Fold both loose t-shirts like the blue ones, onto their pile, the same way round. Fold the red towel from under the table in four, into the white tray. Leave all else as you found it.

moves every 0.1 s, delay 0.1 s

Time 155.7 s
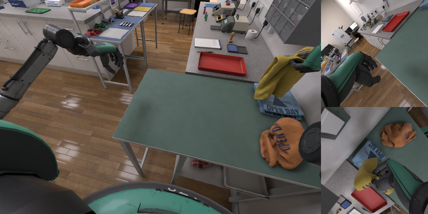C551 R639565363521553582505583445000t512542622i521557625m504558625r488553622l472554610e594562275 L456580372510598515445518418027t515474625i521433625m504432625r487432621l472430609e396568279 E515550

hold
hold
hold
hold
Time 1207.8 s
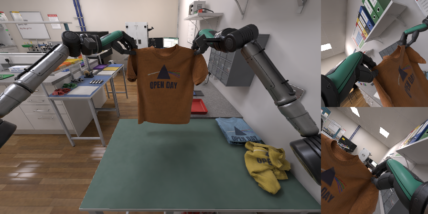C531 R541520400482571568483429569000t515545622i523557626m505555625r488550622l472552609e591555294 L473520400563563545457577452000t517454621i520440626m505443625r488447621l472445609e415541294 E500530

hold
hold
hold
hold
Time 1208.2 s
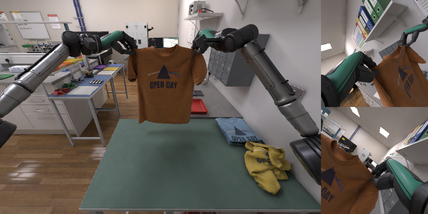C531 R541520400482571568483429569000t515545622i523557626m505555625r488550622l472552609e591555294 L473520400563563545457577452000t517454621i520440626m505443625r488447621l472445609e415541294 E500530

hold
hold
hold
hold
hold
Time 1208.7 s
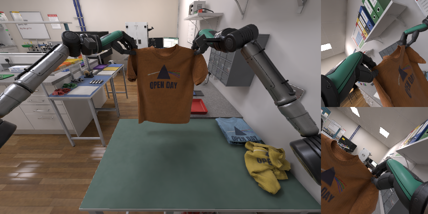C531 R541520400482571568483429569000t515545622i523557626m505555625r488550622l472552609e591555294 L473520400563563545457577452000t517454621i520440626m505443625r488447621l472445609e415541294 E500530

hold
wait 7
R500501503 L501500502502498504500
R500502506 L501502505505496507500
R500502507 L501502506507495508500
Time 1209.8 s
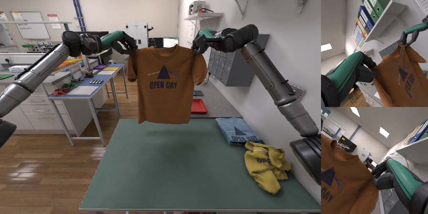C531 R541520401482571568483429569000t515545622i523557626m505555625r488550622l472552609e590555294 L474520401560564548455576453000t517454621i520440626m505443625r488447621l472445609e415541295 E500530

R500502507 L501503506507495508500
R501502507 L501502506507495508500
R500502507 L501503506507494508500
R500503507 L501502506507494508500e496495498
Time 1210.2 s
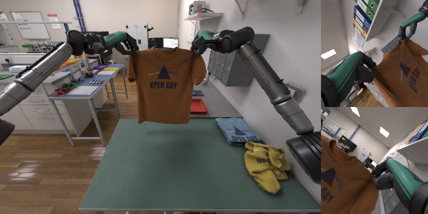C531 R541521404482571568483429569000t515545622i523557626m505555625r488550622l472552609e589554295 L473522404550566557450575457000t517454621i520440626m505443625r488447621l472445609e414540294 E500530

R500503507 L501502506507495508500e498494500
R500503507 L500502506507495508500e498495499
R500501507 L501502506507495508500
R501502507 L501503506507495508500
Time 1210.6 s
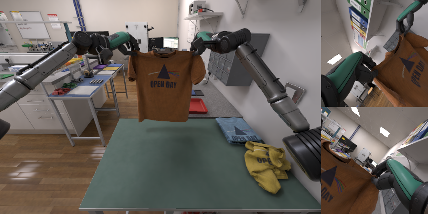C531 R541522407482571568483429569000t515545622i523557626m505555625r488550622l472552609e587553296 L473522407536564567445573460000t517454621i520440626m505443625r488447621l472445609e413538294 E500530

R500502506 L501503505506495507500
R500501504 L501501503504497504500
hold
hold
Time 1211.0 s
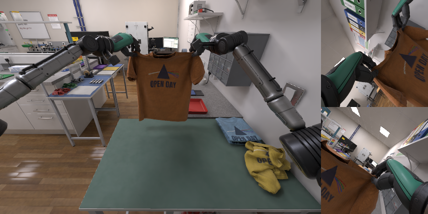C531 R541523410482571568483429569000t515545622i523557626m505555625r488550622l472552609e585553297 L473523410526561575440571463000t517454621i520440626m505443625r488447621l472445609e413536294 E500530

hold
hold
hold
hold
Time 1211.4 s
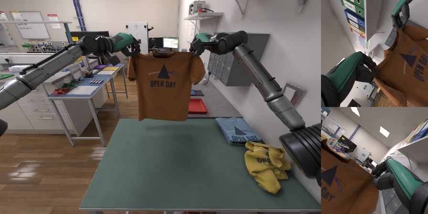C531 R541523410482571568483429569000t515545622i523557626m505555625r488550622l472552609e586553297 L473523410526561575440571463000t517454621i520440626m505443625r488447621l472445609e413536294 E500530

hold
hold
hold
hold
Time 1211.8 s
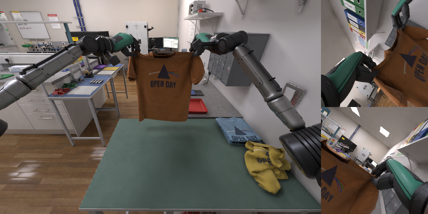C531 R541523410482571568483429569000t515545622i523557626m505555625r488550622l472552609e586553297 L473523410526561575440571463000t517454621i520440626m505443625r488447621l472445609e413536294 E500530

hold
hold
hold
hold
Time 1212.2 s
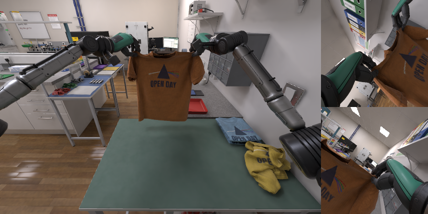C531 R541523410482571568483429569000t515545622i523557626m505555625r488550622l472552609e586553297 L473523410526561575440571463000t517454621i520440626m505443625r488447621l472445609e413536294 E500530

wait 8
R499499500 L499500500
R494500504 L495503504499498500500
R489501509 L490506509498495499500
R487502511 L488507511498495498500
R486502511 L488507512498495498500
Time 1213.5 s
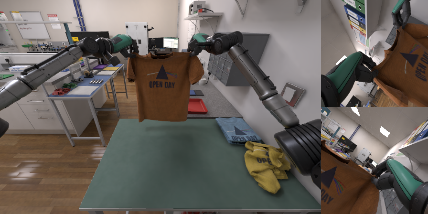C531 R538524413482571568483429569000t515545622i523557626m505555625r488550622l472552609e583552298 L470525413523562575443571459000t517454621i520440626m505443625r488447621l472445609e413536294 E500530

R487501511 L488508512498495499500
R489501510 L489507510498495499500
R493503506 L494508506
R497507502 L498509502
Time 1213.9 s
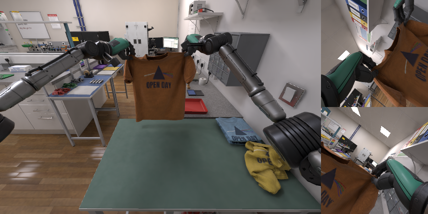C531 R533525418482571568483429569000t515545622i523557626m505555625r488550622l472552609e577549300 L465529417519564574447571453000t517454621i520440626m505443625r488447621l472445609e416536295 E500530

R500508500 L500510500
R501508500 L500510500
R501507500 L500511500
R501507500 L501510500
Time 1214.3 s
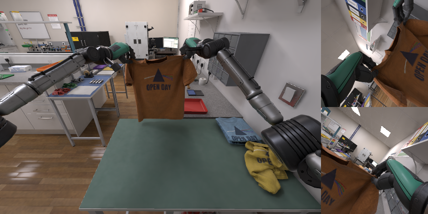C531 R533528418482571568483429569000t515545622i523557626m505555625r488550622l472552609e576551300 L465534418519564574447571453000t517454621i520440626m505443625r488447621l472445609e415539295 E500530

R505506499 L504507499
R509504498 L509504498
R511503498e510501497 L511502498
R511502498 L512501498
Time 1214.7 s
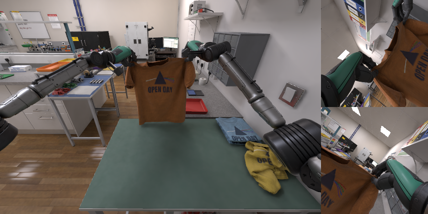C531 R535531418482571568483429569000t515545622i523557626m505555625r488550622l472552609e578553299 L468537418519564574447571453000t517454621i520440626m505443625r488447621l472445609e415540295 E500530

R511502498 L511502498
R510503498 L510502498e500495499
R510504498 L510501498
R510503498 L510501498
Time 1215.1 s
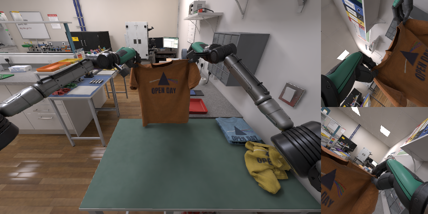C531 R540533417482571568483429569000t515545622i523557626m505555625r488550622l472552609e583554298 L473538417519564574447571453000t517454621i520440626m505443625r488447621l472445609e416538295 E500530

R511503498 L511502498
R511502498 L510502498
R507501498 L506501498
R502500499
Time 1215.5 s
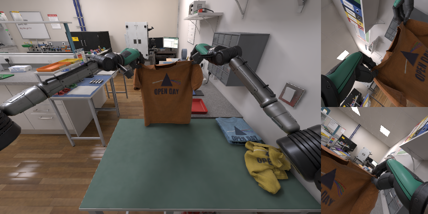C531 R544534417482571568483429569000t515545622i523557626m505555625r488550622l472552609e585554297 L477538416519564574447571453000t517454621i520440626m505443625r488447621l472445609e417538296 E500530

hold
hold
hold
hold
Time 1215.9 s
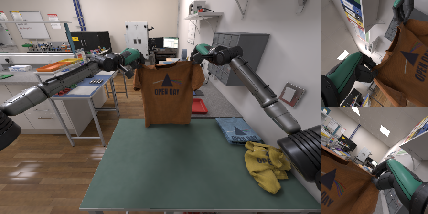C531 R544534417482571568483429569000t515545622i523557626m505555625r488550622l472552609e585555296 L477538416519564574447571453000t517454621i520440626m505443625r488447621l472445609e417538296 E500530

hold
hold
hold
hold
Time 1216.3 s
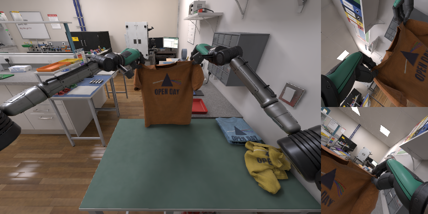C531 R544534417482571568483429569000t515545622i523557626m505555625r488550622l472552609e585555296 L477538416519564574447571453000t517454621i520440626m505443625r488447621l472445609e417538296 E500530

hold
hold
hold
hold
hold
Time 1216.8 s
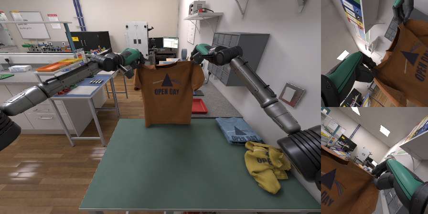C531 R544534417482571568483429569000t515545622i523557626m505555625r488550622l472552609e585555296 L477538416519564574447571453000t517454621i520440626m505443625r488447621l472445609e417538296 E500530

hold
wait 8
R502502499 L502503499
R503505499 L503506499
R503506498 L503507498
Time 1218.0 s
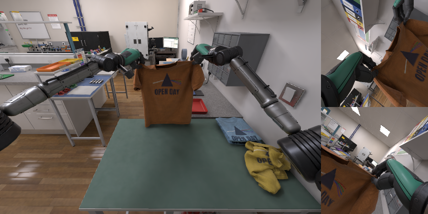C531 R545534416482571568483429569000t515545622i523557626m505555625r488550622l472552609e585555296 L477539416519564574447571453000t517454621i520440626m505443625r488447621l472445609e417539296 E500530

R503505498 L503507498
R506504498 L506505498
R509504497 L509502497
R510503496 L510502496
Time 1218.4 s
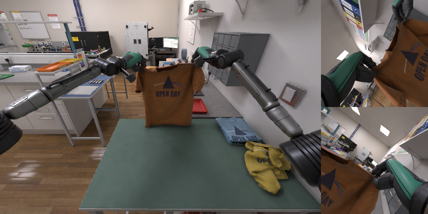C531 R546537416482571568483429569000t515545622i523557626m505555625r488550622l472552609e587557295 L479542416519564574447571453000t517454621i520440626m505443625r488447621l472445609e417540296 E500530

R510503496 L510503496
R510503497 L510503496
R510503497 L510502497
R509503496 L510502497
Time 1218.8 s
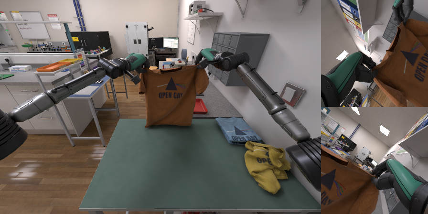C531 R551538415482571568483429569000t515545622i523557626m505555625r488550622l472552609e590558293 L483543414519564574447570453000t517454621i520440626m505443625r488447621l472445609e418543296 E500530

R509502496 L509502497
R507501498 L506501498
hold
hold
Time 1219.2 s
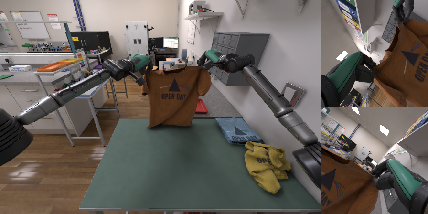C531 R554539413482571569483429569000t515545622i523557626m505555625r488550622l472552609e593559292 L487544413519564574447570453000t517454621i520440626m505443625r488447621l472445609e420545297 E500530

hold
hold
hold
L500499499
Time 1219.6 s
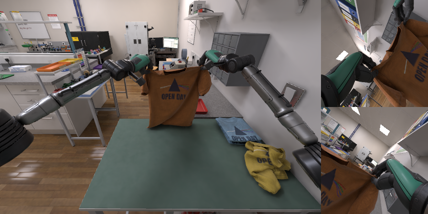C531 R555540413482571568483429569000t515545622i523557626m505555625r488550622l472552609e593559292 L487544413519564574447571453000t517454621i520440626m505443625r488447621l472445609e420545297 E500530

hold
hold
hold
hold
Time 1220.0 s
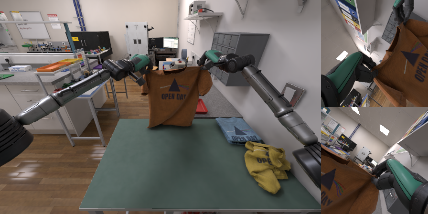C531 R555540413482571568483429569000t515545622i523557626m505555625r488550622l472552609e593559292 L487544413519564574447570453000t517454621i520440626m505443625r488447621l472445609e420545297 E500530

hold
hold
hold
Re496504501
Re489510502
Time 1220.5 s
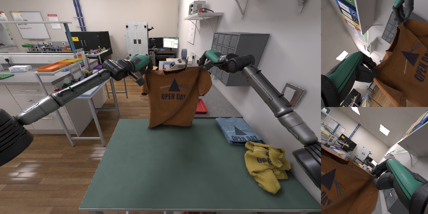C531 R555539413482571568483429569000t515545622i523557626m505555625r488550622l472552609e593559292 L487544413519564574447570453000t517454621i520440626m505443625r488447621l472445609e420545297 E500530

R499500500e484513503
Re482513503
Re481513503
Re486509502
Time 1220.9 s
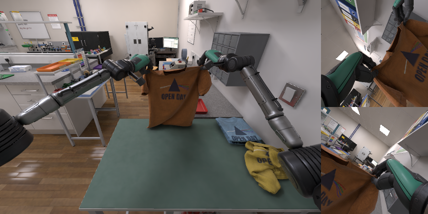C531 R554539413482571568483429569000t515545622i523557626m505555625r488550622l472552609e587564293 L487544413519564574447570453000t517454621i520440626m505443625r488447621l472445609e420545297 E500530

hold
hold
hold
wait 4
R499504490 L499502490499500498500e491502496
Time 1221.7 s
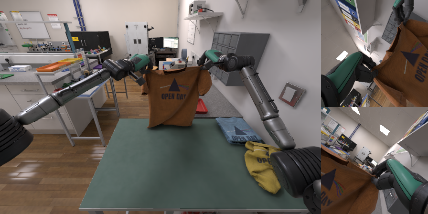C531 R554539413482571568483429569000t515545622i523557626m505555625r488550622l472552609e583566293 L487544413519564574447571453000t517454621i520440626m505443625r488447621l472445609e420545297 E500530

R499509481 L498503481497500497500e484508491
R498511477500500499500 L497503478497500497500e484511490
R498511477 L497502478497500497500
R498511478 L497503478497501497500
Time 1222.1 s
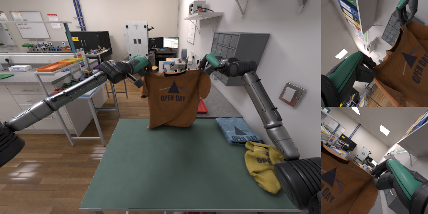C531 R554543407483571569483429569000t515545622i523557626m505555625r488550622l472552609e586572289 L486546407521566572449571451000t517454621i520440626m505443625r488447621l472445609e415548294 E500530

R498512479500500500500 L498505479497501498500
R499511481 L498508481498500498500
R499512483 L498511483498500498500
R498512484 L498512484498500498500
